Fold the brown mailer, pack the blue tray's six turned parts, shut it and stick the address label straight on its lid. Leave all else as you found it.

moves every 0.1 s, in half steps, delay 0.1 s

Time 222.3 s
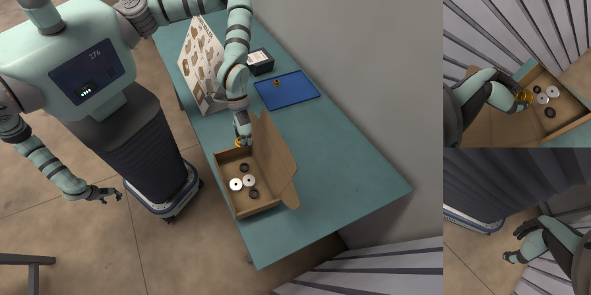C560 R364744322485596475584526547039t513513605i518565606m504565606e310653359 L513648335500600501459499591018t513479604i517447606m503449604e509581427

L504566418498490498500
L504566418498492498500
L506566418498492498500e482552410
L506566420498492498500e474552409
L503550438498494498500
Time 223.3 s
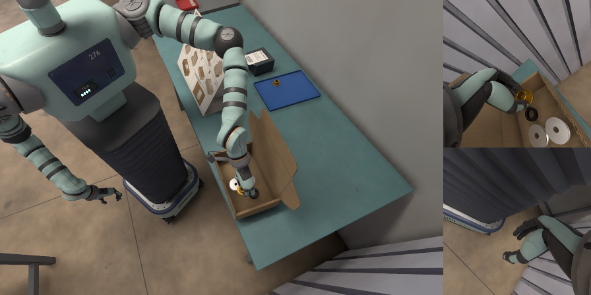C560 R364744322485596475584526547039t513513605i518565606m504565606e310653359 L515670309500600500451500587018t513479605i517447606m503449604e503599398

hold
L502498502
L502498502
hold
hold
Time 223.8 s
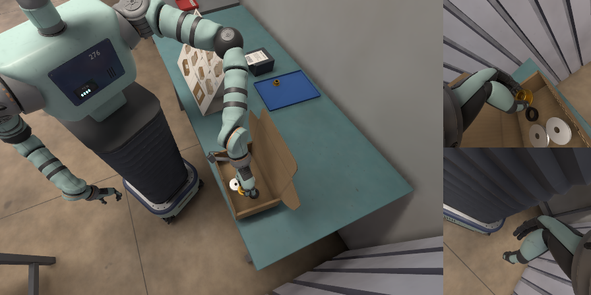C560 R364744321485596475584526547039t513513605i518565606m504565606e310653359 L515670309500600500451500587018t513479605i517447606m503449604e503599398

L502538502
L506580500
L506590500
L504584502
L502568502
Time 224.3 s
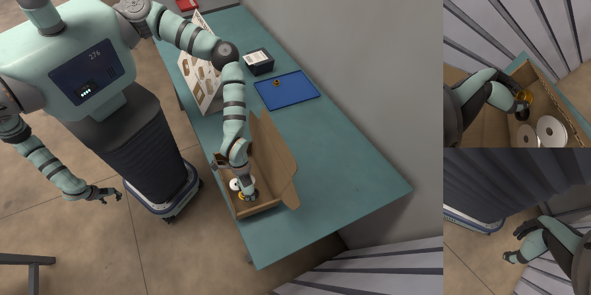C560 R364744321485596475584526547039t513513605i518565606m504565606e310653359 L516689309500600501451499587018t513479605i517447606m503449604e499611395

L500550502
L498532502
L498516502
L500504502
hold
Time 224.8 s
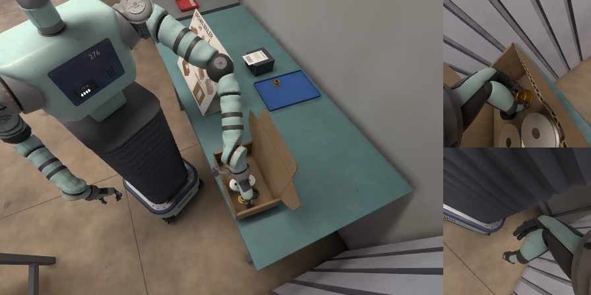C560 R364744322485596475584526547039t513513605i518565606m504565606e310653359 L516697309500600500451500587018t513479605i517447606m503449604e496617393

hold
L500502502t501490498i500507498m500502499
L500498502t500499500i500500501m500501500
L500488502t500501500i500499500m500499500e506486498
L498472502t500501500i500498500m500498500
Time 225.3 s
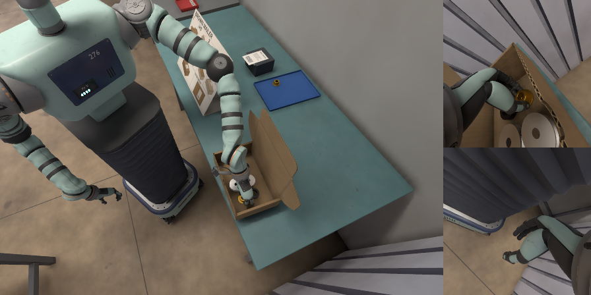C560 R364744321485596475584526547039t513513605i518565606m504565606e310653359 L517696309500600500451500587021t512481605i518446606m503448605e497616393

L498438502t500502500i500498499m500497500
L498408502t500502500i500497500m500497500
L498394502t500507499i500490499m500490500
L498392506t500511499i500486499m500486500
L497404532t500515500i500483500m500484501e525430541
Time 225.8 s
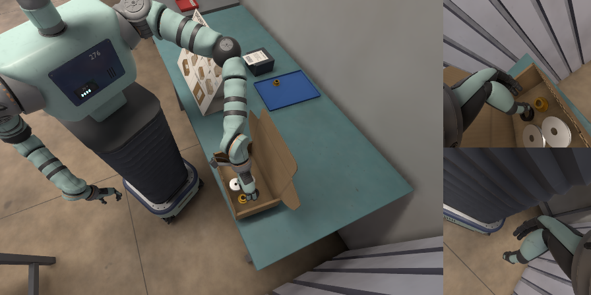C560 R364744321485596475584526547039t513513605i518565606m504565606e310653359 L516671310501600500451501587040t512489604i518435605m503436605e503602398

L497416560t500510500i500488500m500486501
L496424576
L496426582
L496426582502502502500
L494426582
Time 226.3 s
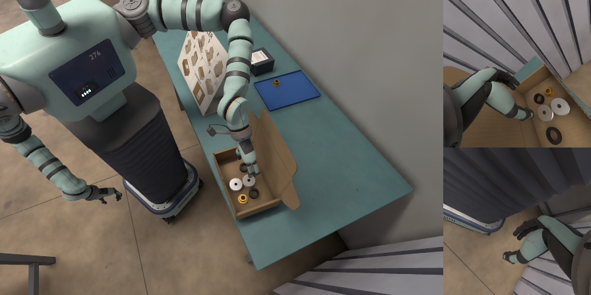C560 R364744322485596475584526547039t513513605i518565606m504565606e310653359 L516653328501600499451501587058t512496605i518425605m503425606e509586419

L494426580
L494426580
L496426580
L496426580
L498432582
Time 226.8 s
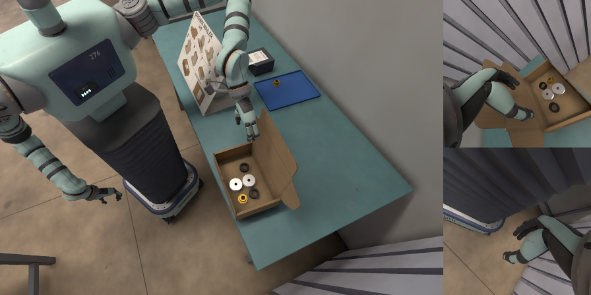C560 R364744322485596475584526547039t513513605i518565606m504565606e310653359 L515632352501600499451501587059t512497604i518425605m503425606e505573443

L502444582502498500500
L516484582502484502500
L534524585502472502500
L542542585502466500500
L542544583500466500500
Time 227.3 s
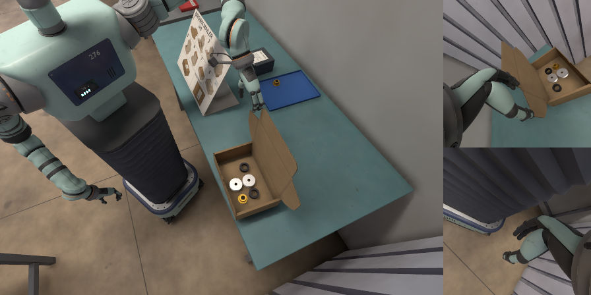C560 R364744322485596475584526547039t513513605i518565606m504565606e310653359 L523634375500600500434500575059t512497604i518425605m503425606e497571462

L544542583500466500500
L542542585502466500500
L540542585502466500500
L542544583500466500500
L542544583500464498500
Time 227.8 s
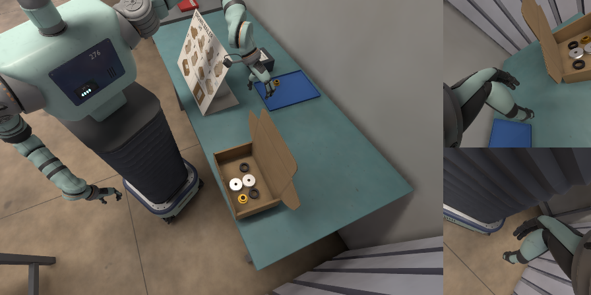C560 R364744322485596475584526547039t513513605i518565606m504565606e310653359 L534646396500600500415500553059t512497604i518425605m503425606e490573473

L542542583502464498500
L542542581502466500500
L542544583500466500500
L542544583500466498500
L542542581502466498500
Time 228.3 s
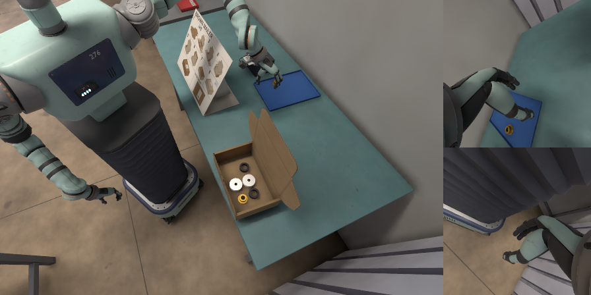C560 R364744322485596475584526547039t513513605i518565606m504565606e310653359 L546659419500600500403500522059t512497604i518425605m503425606e488575477

L542542581502466500500e506506496
L542542581500466500500e510510492
L542540581500466498500e512514490
L540542583502466498500
L542542581502466498500
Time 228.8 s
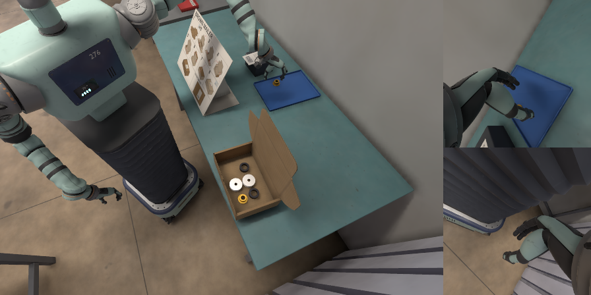C560 R364744322485596475584526547039t513513605i518565606m504565606e310653359 L558672442500600500400500490059t512497604i518425605m503425606e490579475

L542542581500464498500
L542542581500464498500
L540538575502468500500
L525522545502480500500
L508504512
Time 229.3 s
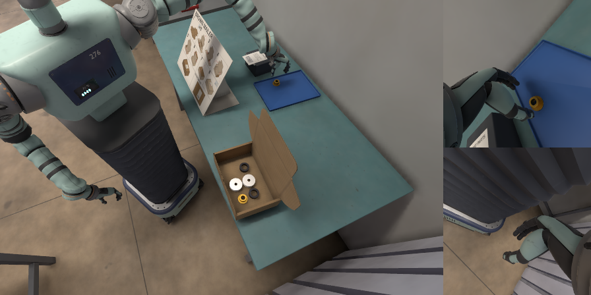C560 R364744322485596475584526547039t513513605i518565606m504565606e310653359 L568683462499600500407499462059t512497604i518425605m503425606e495587470

hold
hold
hold
hold
hold
L498496498
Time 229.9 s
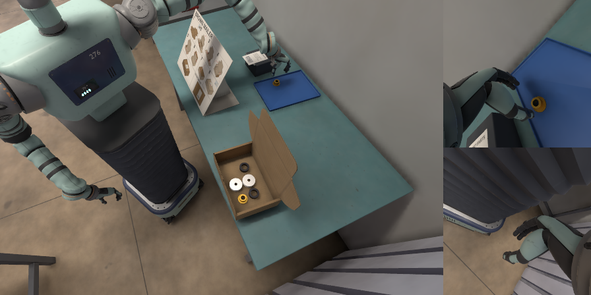C560 R364744322485596475584526547039t513513605i518565606m504565606e310653359 L568683462500600500407500462059t512497604i518425605m503425606e496587470

hold
L498496498
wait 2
L498530498t500495500i500505500m501505500
L496562498
L498562498t500495500i500505500
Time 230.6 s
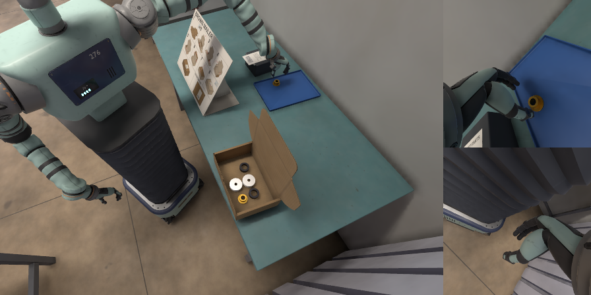C560 R364744322485596475584526547039t513513605i518565606m504565606e310653359 L568690462500600500407500462052t512494605i518429605m504428606e497592467

L500544498t500495500i500505500m500505500
L498524498t500496500i500505500m500505500
L498508500t500496500i500505500m500506500
L498502500t500496500i500505500m500506500
L498498500t500496500i500505500m500506499e504498492
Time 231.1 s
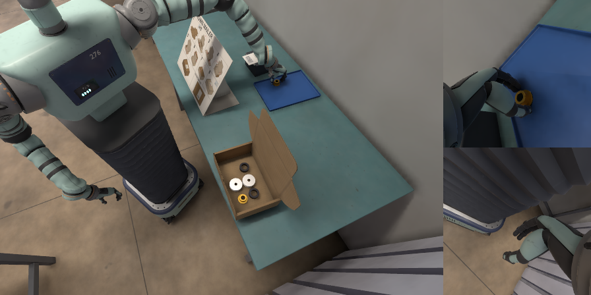C560 R364744322485596475584526547039t513513605i518565606m504565606e310653359 L568697462500600500407500462038t512487605i518436605m504437606e499598465

Lt500496500i500505500m500506500
Lt500496500i500505500m500506500
Lt500496500i500505500m500505500
Lt500495500i500505500m500506500
Lt500495500i500505500m500506500
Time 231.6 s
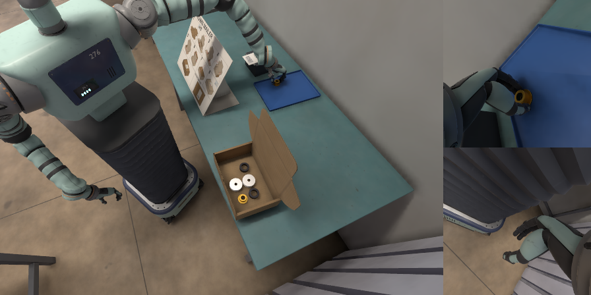C560 R364744322485596475584526547039t513513605i518565606m504565606e310653359 L568697462500600500407500462028t512484605i517443605m504444606e499597464

Lt500495500i500505500m499500500
Lt500499500i500505500m500499499
Li500505500
Lt501493499i500503499m500504499
Lt501486497i500507497m500506499
Lt502479494i500511495m500508498
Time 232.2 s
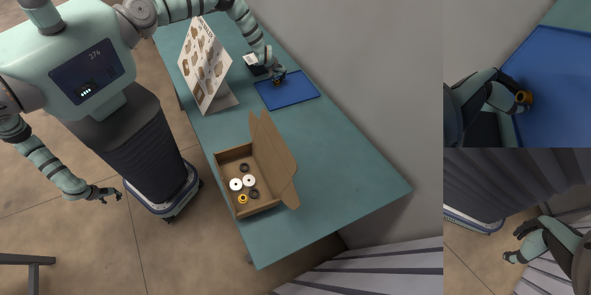C560 R364744322485596475584526547039t513513605i518565606m504565606e310653359 L568697462500600500407500462023t512482605i518447606m503445605e499597464

Lt502479494i499512496
Li499513496m500508497
Lt502480494
hold
L498496500
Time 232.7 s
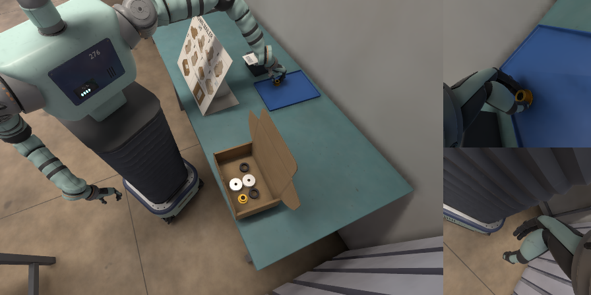C560 R364744322485596475584526547039t513513605i518565606m504565606e310653359 L568697462500600500407500462022t513480604i518446606m503445606e499597464

L498484500
L498466498
L496434494500502500500
L492408486500506500500
L475416457500516500500
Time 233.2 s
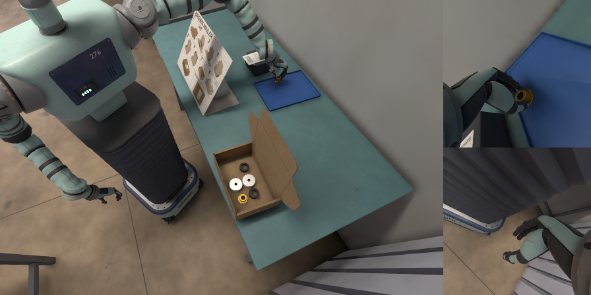C560 R364744322485596475584526547039t513513605i518565606m504565606e310653359 L568684460500600500407500464019t513478604i518446606m503447605e496588469

L460436427500528500500t501481495i499515495m501507498
L454446413500534500500
L454450413500536502500
L452450413498536502500t502480494m500504499
L452448411498536502500
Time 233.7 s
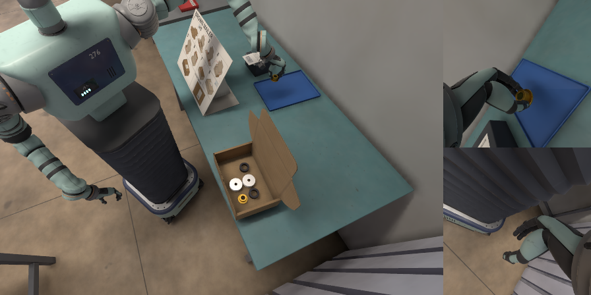C560 R364744322485596475584526547039t513513605i518565606m504565606e310653359 L556670439501600501400501493018t513479605i517447606m503449605e490578475

L452448411500536502500
L452448411500536500500
L454450411498536500500
L454450411500538502500
L452448411500538502500
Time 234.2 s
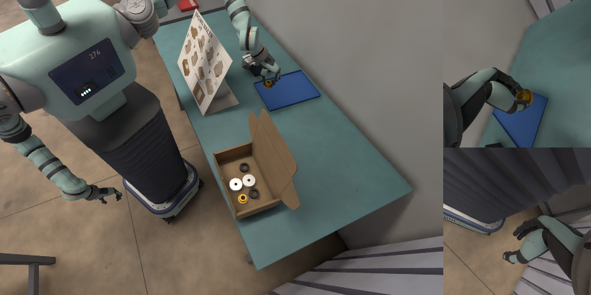C560 R364744322485596475584526547039t513513605i518565606m504565606e310653359 L544657415501600501404500527018t513479605i517447606m503449605e488574476

L452448409500536502500
L452448411500536502500
L452448411498536500500e515488476
L452448411498536500500
L454448411500536500500
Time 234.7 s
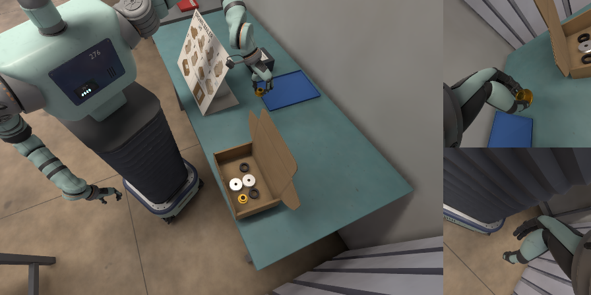C560 R364744322485596475584526547039t513513605i518565606m504565606e310653359 L531643391501600500418500558018t513479605i517447606m503449605e492572471

L454448413500536502500
L454450413500536502500
L452450413500536500500
L454452413498534500500
L458464417498526500500
